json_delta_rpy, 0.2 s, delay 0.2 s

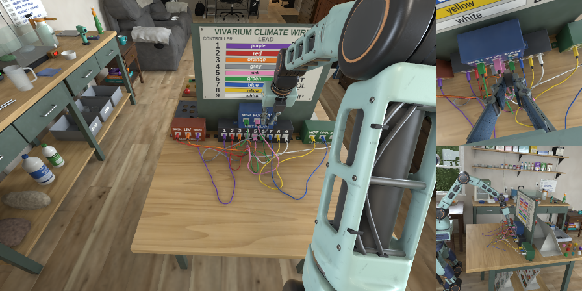R 643 -22 187, 37 2 -93, 4 -100 0, 17. Base. Camera 2 138 669, 72 3 -70, 4 -100 0

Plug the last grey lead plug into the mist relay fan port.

{"arm": {"position": {"x": 7.2, "y": -1.8, "z": -15.2}, "rotation": {"roll": -0.1, "pitch": 0.0, "yaw": -0.3}, "grip": 0.00}}
